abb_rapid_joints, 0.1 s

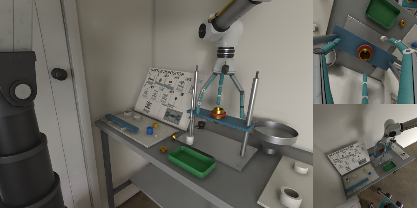R joints 88 73 -112 108 81 -67 -28, 485 -451 156, 0 -1 -100, 42 91 -1, 167, tips 0 -90 199, 78 45 199, -78 45 200. Torso joints 468. Base. Camera -224 -468 402, 88 36 -32, 38 -93 0
MoveAbsJ [88.3,72.8,-112.5,108.1,80.7,-67.4,-27.7], vmax, fine, tool0;
g_MoveTo 167.1;
Set_thumb [0.0,-89.9,199.0];
Set_index [78.2,45.3,199.3];
Set_middle [-77.6,45.0,199.5];
Set_torso [467.8];
Set_base [0.0,0.0,0.0];

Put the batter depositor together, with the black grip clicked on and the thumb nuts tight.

MoveAbsJ [91.7,76.8,-110.0,114.0,82.0,-73.3,-23.7], vmax, fine, tool0;
g_MoveTo 166.7;
Set_index [78.1,45.1,199.4];
Set_middle [-77.5,44.9,199.6];
Set_base [0.1,0.1,0.0];
